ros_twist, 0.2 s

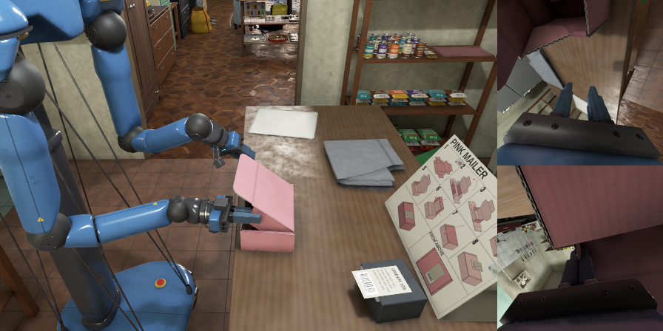R 534 -101 922, 100 -8 0, 8 99 7, 6. L 485 181 936, 60 39 -70, -79 37 -48, 30. Base. Camera 583 -805 1571, -8 82 -56, 100 8 -2

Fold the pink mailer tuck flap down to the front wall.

right_twist: {linear: {x: 0.000, y: 0.000, z: 0.000}, angular: {x: 0.00, y: 0.00, z: 0.00}}
right_gripper: {position: 0.000}
left_twist: {linear: {x: -0.001, y: -0.018, z: 0.035}, angular: {x: -1.63, y: 0.71, z: -0.01}}
left_gripper: {position: 0.056}
cmd_vel: {linear: {x: 0.000, y: 0.000}, angular: {z: 0.00}}
